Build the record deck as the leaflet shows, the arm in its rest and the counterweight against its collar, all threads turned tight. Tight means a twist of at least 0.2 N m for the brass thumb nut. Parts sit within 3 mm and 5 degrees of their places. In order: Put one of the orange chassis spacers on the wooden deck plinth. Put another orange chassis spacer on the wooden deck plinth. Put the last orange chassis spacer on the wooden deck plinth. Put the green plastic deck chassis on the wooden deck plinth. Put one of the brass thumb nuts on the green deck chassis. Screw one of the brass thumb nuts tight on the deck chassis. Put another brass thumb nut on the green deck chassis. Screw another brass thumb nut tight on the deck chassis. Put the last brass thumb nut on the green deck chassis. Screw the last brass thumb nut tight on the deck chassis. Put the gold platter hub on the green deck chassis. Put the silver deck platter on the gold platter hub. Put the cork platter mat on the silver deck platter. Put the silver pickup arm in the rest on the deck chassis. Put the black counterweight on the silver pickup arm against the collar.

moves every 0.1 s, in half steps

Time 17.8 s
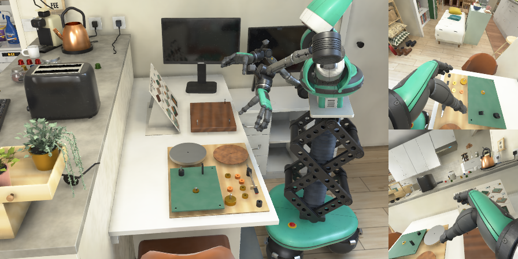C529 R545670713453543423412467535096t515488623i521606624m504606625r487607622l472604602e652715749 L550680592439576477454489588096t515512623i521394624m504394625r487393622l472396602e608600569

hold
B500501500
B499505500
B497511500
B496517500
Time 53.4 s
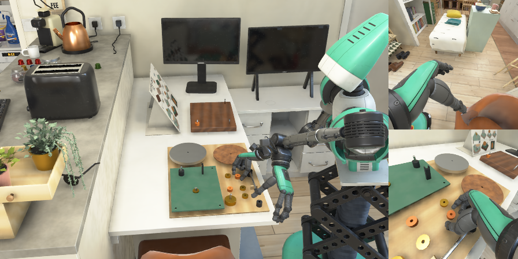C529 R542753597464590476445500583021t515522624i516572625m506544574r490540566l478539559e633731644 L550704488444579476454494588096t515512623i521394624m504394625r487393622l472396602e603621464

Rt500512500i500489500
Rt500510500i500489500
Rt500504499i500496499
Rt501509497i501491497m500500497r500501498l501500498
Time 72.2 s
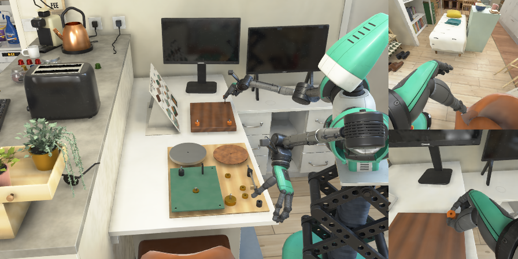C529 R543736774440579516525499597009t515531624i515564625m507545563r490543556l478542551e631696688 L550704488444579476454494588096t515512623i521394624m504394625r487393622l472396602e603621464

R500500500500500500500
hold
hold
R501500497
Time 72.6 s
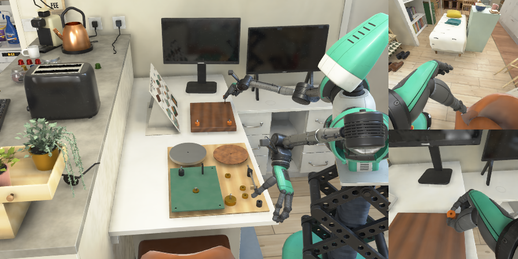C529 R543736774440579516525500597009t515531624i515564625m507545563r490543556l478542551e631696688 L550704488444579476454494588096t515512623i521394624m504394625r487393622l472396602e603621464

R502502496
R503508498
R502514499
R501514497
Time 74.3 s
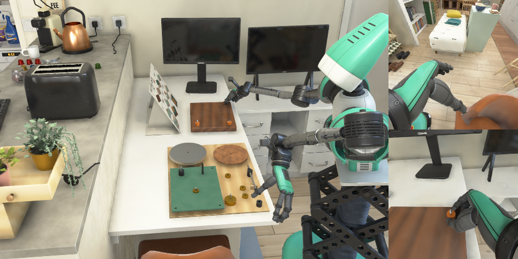C529 R543745774440578516525499597010t515530624i515564625m507545563r490543556l478542551e630698686 L550704488444579476454494588096t515512623i521394624m504394625r487393622l472396602e603621464

Rt500499500i500501500
Rt500498500i500502500
Rt500498500i500502500
Rt500493500i500506500m500499502r500499501l500499501
Rt500488500i500509500m500499506r500499502
Rt500487500m500498507r500498506l501498505
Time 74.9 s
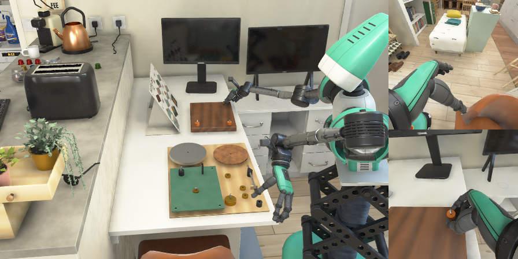C529 R543745774440579516525499597019t516524624i515571625m507544565r490542557l478541551e629698686 L550704488444579476454494588096t515512623i521394624m504394625r487393622l472396602e603621464

Rt499489500m500499507r500499504l501499504
Rt499494500m499500506l501499506
Rt499500500r500498503
Rr500498503l500499504
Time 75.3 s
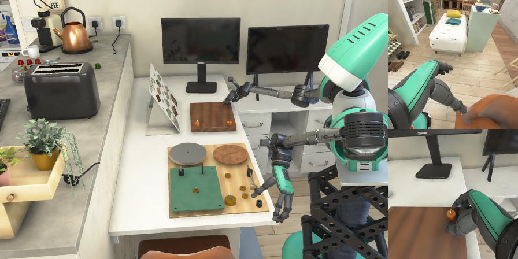C529 R543745773440579516525499597030t515514624i515576625m506543572r490541561l479540557e629698686 L550704488444579476454494588096t515512623i521394624m504394625r487393622l472396602e603621464

Rt500503500m500500501r500499503l500500502
Rr500500502
Rt500503500
Rm500500501r500501502l501500500
Rt499502501
Rt499502501 Li499500500m500507500r500502500
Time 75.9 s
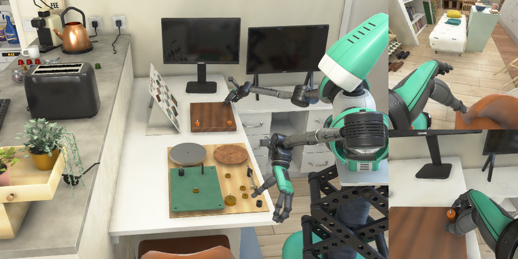C529 R543745773440579516525500597027t515518625i515576625m506543574r490540566l479539559e629698686 L550704488444579476454494588096t515512623i521394624m504394625r487393622l472396602e603621464

Li497500500m500533494r500520501l501508504
Li495500500m501556473r501552487l503537506
Li495500500m502552456r502563458l507561486
Rt499501499 Lm502530460r502544447l506556457
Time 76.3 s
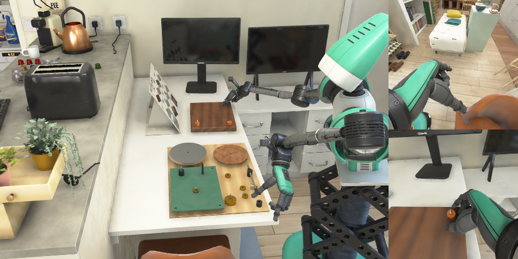C529 R543745773440579516525500597026t515518625i515576625m506543574r490540566l479539559e630698686 L550704488444579476454494588073t515512623i516395624m505452592r489454597l475447601e603621464

Lm501509477r502516459l505528452
Lm501503491r501502485l501504470
Lm500501494r500500498l500499491
Rt498500500 Lm500500496r500500498
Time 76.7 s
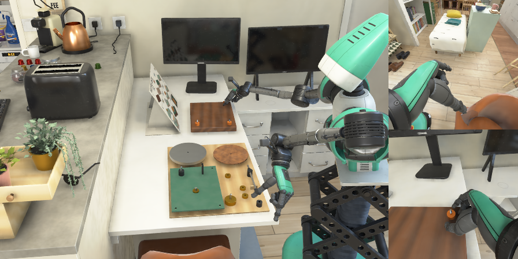C529 R543745773440579516525500597026t515519624i515576625m506543574r490540566l479539559e629698686 L550704488444579476454494588071t515512623i515395624m506457576r490460570l479461561e603621464

Lr500499497l500500499
hold
Rt498499500 Lr500500498l500500499
hold
hold
hold
hold
hold
hold
Rt498498500
hold
hold
hold
hold
hold
hold
hold
hold
hold
Rt498498500
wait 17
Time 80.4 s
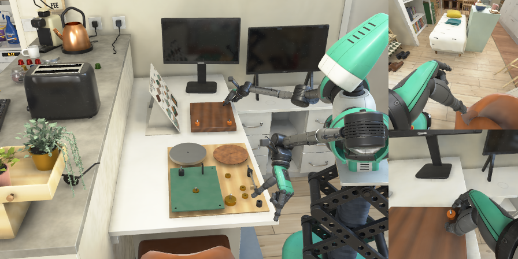C529 R543745773440579516525500597027t515518624i515576625m506543574r490540566l479539559e629698686 L550704488444579476454494588072t515512623i515395624m506457574r490460566l479461560e603621464

R503490498 L502504503505496497500
R507478496e522494512 L507512507511494495500
R508456490500496500500t501500500e536490520 L510520513517490494500
R504440476501490497500t502498500i500503500 L515528517524486492500
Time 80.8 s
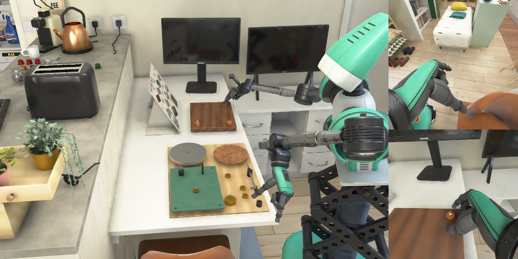C529 R544739772440579515524499597028t514516624i515576625m506543574r490540566l479539559e634697688 L552707490448583481448487585072t515512623i515395624m506457574r490460566l479461560e603624463

R495436454502480496500t502492500i500509500 L518532522530484491500
R484440432502472496500t501487500i500514500 L516530526531482490500
R476450416504468495500t500483500i500517500 L515528528531482490500
R469460408504468495500t500482500i500516500 L514526531532482492500
